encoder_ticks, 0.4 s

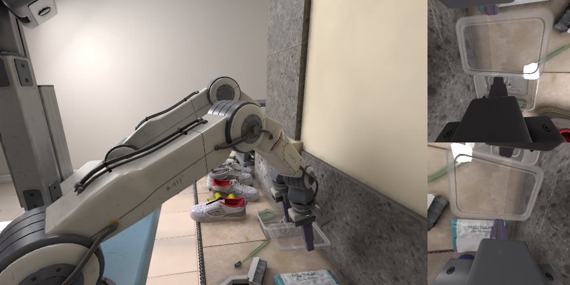R joints -30 62 72 -11 36 -53, 803 81 87, 21 -1 -98, 98 1 21, 0. L joints 3 52 94 -1 21 -91, 801 215 88, 21 2 -98, -98 -2 -21, 0. Torso joints 428. Camera 461 -420 579, 11 96 -27, 99 -12 -3
1711,2754,2862,1922,2461,1450,0,2084,2644,3122,2036,2287,1012,0,428

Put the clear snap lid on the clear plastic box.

1654,2819,2707,1950,2545,1454,0,2161,2651,3109,2087,2298,915,0,428
